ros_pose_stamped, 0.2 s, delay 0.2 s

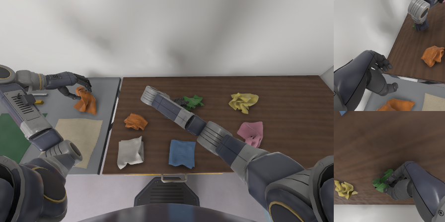R 533 -104 870, 41 -90 -16, -7 15 -99, 0, tips 15 38 125, 21 53 126, 4 54 125, -13 47 121, -28 49 109. L 495 372 1002, 15 -19 -97, -61 75 -25, 40, tips 15 -19 125, 21 -74 126, 4 -75 125, -12 -75 122, -28 -77 109. Base. Head 0 57. Camera 104 2 1471, 54 0 -84, 0 -100 0
right_pose: {position: {x: 0.5330, y: -0.1043, z: 0.8704}, orientation: {x: -0.164, y: 0.745, z: -0.631, w: 0.139}}
right_gripper: {position: 0.0005}
right_thumb: {thumb_x: 0.0148, thumb_y: 0.0383, thumb_z: 0.1248}
right_index: {index_x: 0.0212, index_y: 0.0535, index_z: 0.1264}
right_middle: {middle_x: 0.0043, middle_y: 0.0540, middle_z: 0.1255}
right_ring: {ring_x: -0.0127, ring_y: 0.0474, ring_z: 0.1213}
right_little: {little_x: -0.0279, little_y: 0.0492, little_z: 0.1095}
left_pose: {position: {x: 0.4953, y: 0.3720, z: 1.0017}, orientation: {x: -0.330, y: 0.936, z: -0.118, w: 0.039}}
left_gripper: {position: 0.0397}
left_thumb: {thumb_x: 0.0152, thumb_y: -0.0195, thumb_z: 0.1248}
left_index: {index_x: 0.0206, index_y: -0.0738, index_z: 0.1258}
left_middle: {middle_x: 0.0038, middle_y: -0.0746, middle_z: 0.1254}
left_ring: {ring_x: -0.0122, ring_y: -0.0753, ring_z: 0.1219}
left_little: {little_x: -0.0279, little_y: -0.0771, little_z: 0.1093}
base: {forward: 0.0000, left: 0.0000, turn_left: 0.000}
head: {pan: -0.001, tilt: 1.001}

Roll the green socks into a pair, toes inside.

right_pose: {position: {x: 0.5340, y: -0.1063, z: 0.8696}, orientation: {x: -0.171, y: 0.775, z: -0.594, w: 0.130}}
right_gripper: {position: 0.0000}
right_thumb: {thumb_x: 0.0207, thumb_y: 0.0798, thumb_z: 0.1015}
right_index: {index_x: 0.0187, index_y: 0.0274, index_z: 0.1134}
right_middle: {middle_x: 0.0048, middle_y: 0.0419, middle_z: 0.1194}
right_ring: {ring_x: -0.0127, ring_y: 0.0472, ring_z: 0.1212}
left_pose: {position: {x: 0.4952, y: 0.3719, z: 1.0017}, orientation: {x: -0.330, y: 0.936, z: -0.117, w: 0.039}}
left_gripper: {position: 0.0393}
left_thumb: {thumb_x: 0.0153, thumb_y: -0.0195, thumb_z: 0.1248}
left_index: {index_x: 0.0206, index_y: -0.0740, index_z: 0.1259}
left_middle: {middle_x: 0.0038, middle_y: -0.0745, middle_z: 0.1251}
left_ring: {ring_x: -0.0122, ring_y: -0.0761, ring_z: 0.1218}
left_little: {little_x: -0.0278, little_y: -0.0776, little_z: 0.1093}
